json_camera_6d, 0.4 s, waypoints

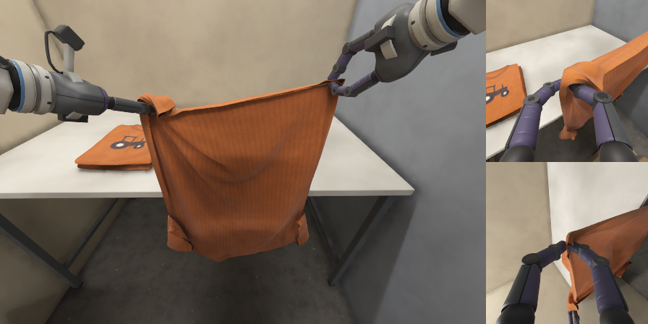R 181 -161 360, -24 -1 97, 3 100 1, 0, tips 0 -7 147, 0 8 148. L -199 -110 372, 41 -12 90, 89 26 -37, 0, tips 0 7 147, 0 -10 148. Base. Head -3 35. Camera 1212, 0 -81 -58
{"right": {"position": [0.181, -0.161, 0.360], "rotation": [0.970, -0.034, 0.243, 0.031, 0.999, 0.014], "gripper": 0.000, "thumb": [0.000, -0.007, 0.147], "index": [0.000, 0.008, 0.148]}, "left": {"position": [-0.199, -0.110, 0.372], "rotation": [0.194, -0.957, -0.216, 0.892, 0.264, -0.368], "gripper": 0.000, "thumb": [0.000, 0.007, 0.147], "index": [0.000, -0.010, 0.148]}, "base": [0.000, 0.000, 0.000], "head": [-0.052, 0.619]}

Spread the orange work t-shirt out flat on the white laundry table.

{"right": {"position": [0.194, -0.162, 0.377], "rotation": [0.970, -0.035, 0.242, 0.031, 0.999, 0.017], "gripper": 0.000, "thumb": [0.000, 0.029, 0.120], "index": [0.000, -0.041, 0.105]}, "left": {"position": [-0.186, -0.110, 0.388], "rotation": [0.195, -0.957, -0.216, 0.892, 0.264, -0.367], "gripper": 0.000, "thumb": [0.000, -0.030, 0.121], "index": [0.000, 0.040, 0.106]}, "base": [0.000, 0.000, 0.000], "head": [-0.053, 0.618]}
